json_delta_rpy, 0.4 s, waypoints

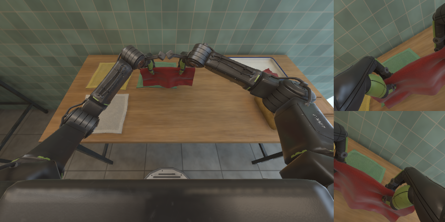R 627 -73 157, 18 14 -97, 98 -1 18, 2, tips 16 32 125, 24 51 126, 8 46 125, -10 43 56, -22 41 51. L 630 77 150, 18 -16 -97, -98 0 -18, 0, tips 16 -35 125, 25 -50 125, 6 -46 124, -10 -43 56, -22 -42 51. Base. Head 0 57. Camera 94 1 585, 54 0 -84, 0 -100 0

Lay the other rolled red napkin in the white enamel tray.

{"right": {"position": {"x": 0.4, "y": -1.5, "z": -0.2}, "rotation": {"roll": 0.1, "pitch": 0.0, "yaw": 0.1}, "grip": 0.00, "thumb": {"thumb_x": 1.0, "thumb_y": 21.2, "thumb_z": -6.9}, "index": {"index_x": -3.6, "index_y": -11.1, "index_z": -4.2}, "middle": {"middle_x": -2.1, "middle_y": -7.3, "middle_z": -4.0}, "ring": {"ring_x": -0.2, "ring_y": 0.3, "ring_z": -0.3}, "little": {"little_x": 0.1, "little_y": 0.0, "little_z": 0.4}}, "left": {"position": {"x": 0.4, "y": -0.9, "z": -0.1}, "rotation": {"roll": 0.1, "pitch": 0.1, "yaw": -0.1}, "thumb": {"thumb_x": 0.6, "thumb_y": -19.0, "thumb_z": -6.8}, "index": {"index_x": -3.7, "index_y": 9.7, "index_z": -3.9}, "middle": {"middle_x": -1.0, "middle_y": 6.1, "middle_z": -3.2}, "ring": {"ring_x": -0.2, "ring_y": -0.3, "ring_z": -0.1}, "little": {"little_x": 0.4, "little_y": 0.0, "little_z": 0.0}}, "base": {"forward": 1.8, "left": -9.6, "turn_left": 0.0}}
